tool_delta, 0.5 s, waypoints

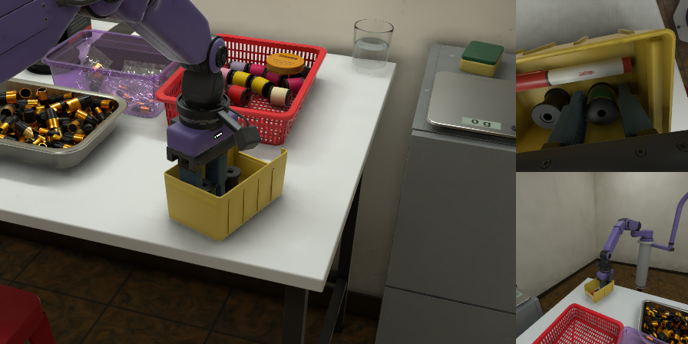R -58 544 808, 0 100 0, -59 0 -81, 40. Camera 567, 2 53 85, 100 -3 0

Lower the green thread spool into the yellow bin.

R501511391500500500500
